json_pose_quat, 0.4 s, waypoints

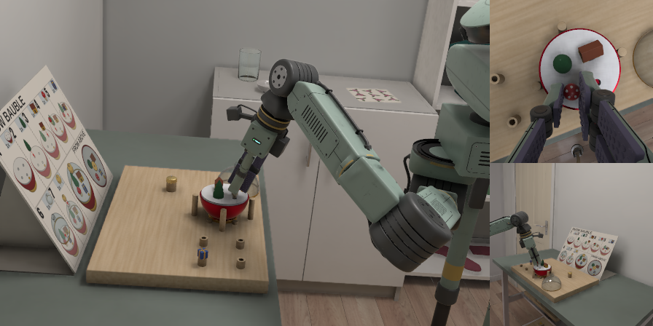R 629 23 120, 34 -11 -93, -32 -95 0, 16. Camera 618 1220 671, 0 -92 -39, -100 -4 9
{"arm": {"position": [0.629, 0.023, 0.120], "rotation": [0.028, 0.970, -0.160, 0.180], "gripper": 0.016}}

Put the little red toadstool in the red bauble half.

{"arm": {"position": [0.628, 0.024, 0.109], "gripper": 0.008}}
